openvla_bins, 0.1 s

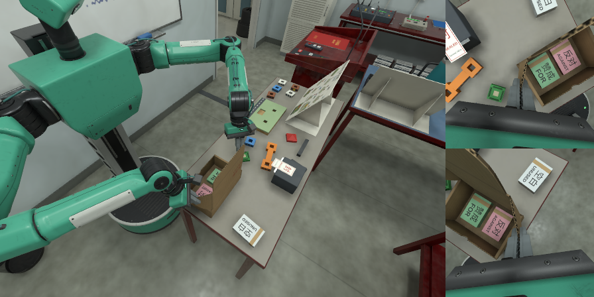R -91 178 688, 42 52 74, 11 78 -61, 3. L 70 4 829, 5 83 56, -97 18 -18, 2. Base. Camera 826, 3 -62 -78

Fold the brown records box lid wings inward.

128 126 130 128 138 139 8 126 129 128 128 120 117 8 128 128 128
